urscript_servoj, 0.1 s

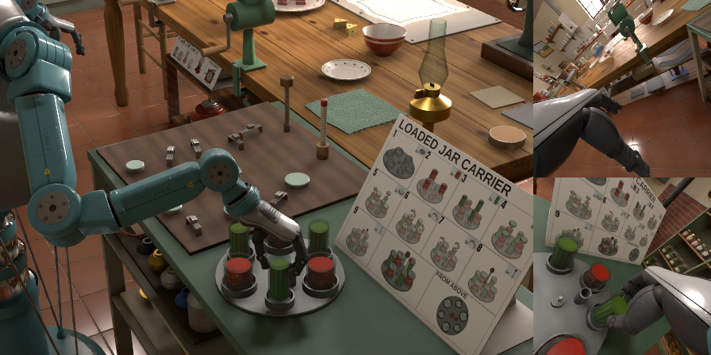R joints -28 40 56 105 34 -74 33, 251 -682 96, 0 0 -100, 50 -87 0, 35, tips 15 22 124, 21 73 125, 4 71 125. L joints 15 15 11 132 11 -105 11, 435 333 137, 0 0 -100, -97 -23 0, 96, tips 15 12 123, 21 -106 124, 4 -106 125. Torso joints 298. Base. Camera -605 -1576 1036, 58 63 -52, 73 -68 -1
servoj([-0.4915, 0.6980, 0.9819, 1.8373, 0.5956, -1.2939, 0.5679]) # right
rq_move(163) # right
set_thumb([0.015, 0.022, 0.124]) # right
set_index([0.021, 0.073, 0.125]) # right
set_middle([0.004, 0.071, 0.125]) # right
servoj([0.2616, 0.2629, 0.1987, 2.3075, 0.1934, -1.8251, 0.1860]) # left
rq_move(0) # left
set_thumb([0.015, 0.012, 0.123]) # left
set_index([0.021, -0.106, 0.124]) # left
set_middle([0.004, -0.106, 0.125]) # left
set_torso([0.298])
set_base([0.000, 0.000, 0.0000])

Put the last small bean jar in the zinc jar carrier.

servoj([-0.4843, 0.6846, 0.9602, 1.8207, 0.5802, -1.2644, 0.5660]) # right
rq_move(203) # right
set_thumb([0.018, 0.051, 0.115]) # right
set_index([0.020, 0.054, 0.120]) # right
set_middle([0.005, 0.060, 0.121]) # right
